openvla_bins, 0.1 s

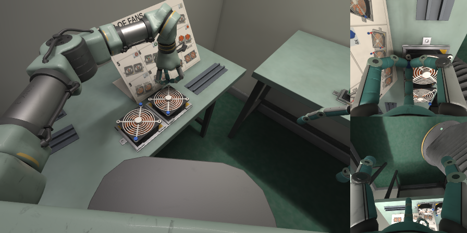R 376 62 381, 0 57 82, -99 13 -9, 142, tips 0 -82 147, 71 41 147, -71 41 147. L -27 -143 679, 0 58 82, 97 19 -14, 8, tips 0 13 132, 11 -5 131, -11 -5 131. Base. Camera 543, 0 -58 -82

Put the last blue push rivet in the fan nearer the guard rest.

128 128 128 128 128 128 255 128 128 128 128 128 128 128 128 128 128 129 131 128 128 128 0 128 128 128 128 128 128 128 128 128 128 128 128
